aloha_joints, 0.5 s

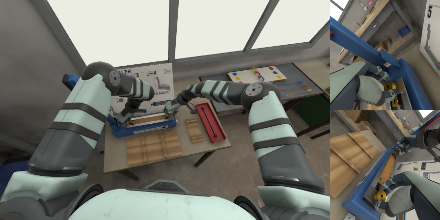R joints 94 9 43 67 8 -37 -105, 521 -2 103, -1 0 -100, -14 99 1, 18, tips 12 25 104, 19 56 105, 5 55 105, -9 34 52. L joints 103 -3 20 78 61 -40 103, 455 242 105, 0 1 -100, 59 -81 -1, 18, tips 14 -25 104, 20 -55 105, 5 -56 105, -8 -34 52. Torso joints 838. Base. Head 4 57. Camera 127 5 757, 54 4 -84, 7 -100 0
[1.796, -0.060, 0.356, 1.358, 1.073, -0.695, 1.797, 0.22, 0.014, -0.025, 0.104, 0.020, -0.055, 0.105, 0.005, -0.056, 0.105, -0.008, -0.034, 0.052, 1.634, 0.157, 0.743, 1.163, 0.142, -0.640, -1.830, 0.23, 0.012, 0.025, 0.104, 0.019, 0.056, 0.105, 0.005, 0.055, 0.105, -0.009, 0.034, 0.052, 0.838, 0.000, 0.000, 0.000, 0.069, 0.994]

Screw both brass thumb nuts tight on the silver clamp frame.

[1.966, -0.122, 0.258, 1.907, 0.817, 0.112, 1.321, 0.03, 0.013, -0.039, 0.099, 0.019, -0.048, 0.103, 0.005, -0.049, 0.102, -0.008, -0.034, 0.049, 1.604, 0.302, 0.989, 1.622, 0.466, 0.387, -0.978, 0.03, 0.015, 0.039, 0.100, 0.019, 0.049, 0.104, 0.005, 0.048, 0.103, -0.009, 0.035, 0.049, 0.838, 0.000, 0.000, 0.000, 0.069, 0.994]
